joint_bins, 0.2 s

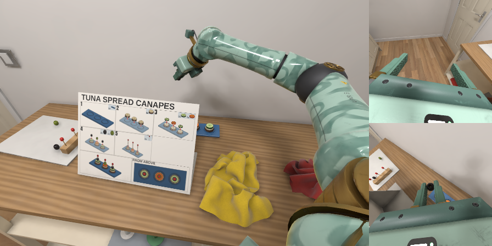R joints 94 65 -79 86 91 -66 -141, 637 -435 278, 72 3 -69, 5 -100 1, 18. L joints 140 9 92 140 -24 -111 74, 281 572 324, 82 39 -43, 37 -92 -12, 110. Torso joints 371. Base. Head -38 38. Camera 122 -54 541, 62 -49 -61, -62 -78 0

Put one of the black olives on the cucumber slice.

122 133 127 133 123 136 128 33 128 128 128 128 128 128 128 255 128 128 128 128 128 128
